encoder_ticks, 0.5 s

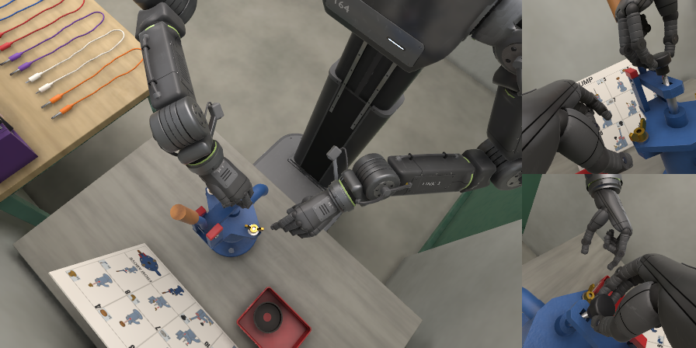R joints 51 29 -65 97 81 -68 -42, 448 -4 318, 0 0 -100, -13 99 0, 21, tips 13 23 104, 20 57 106, 4 57 105, -9 36 47, -18 35 43. L joints -16 31 -28 127 -8 -39 53, 403 98 273, 34 -38 -86, -93 1 -37, 30, tips 12 -10 105, 12 -69 106, 5 -37 62, -9 -33 55, -18 -33 50. Torso joints 902. Base. Camera 616 144 962, -34 -20 -92, -68 73 9
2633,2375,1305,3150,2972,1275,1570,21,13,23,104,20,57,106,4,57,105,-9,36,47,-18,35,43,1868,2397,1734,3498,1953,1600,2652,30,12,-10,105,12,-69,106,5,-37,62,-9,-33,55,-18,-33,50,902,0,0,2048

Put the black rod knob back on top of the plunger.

2626,2375,1302,3144,2967,1282,1563,7,14,42,98,19,46,102,4,48,102,-9,36,47,-18,35,43,1868,2397,1735,3498,1953,1601,2652,30,12,-10,105,13,-69,106,5,-37,62,-9,-33,55,-18,-33,50,902,0,0,2048
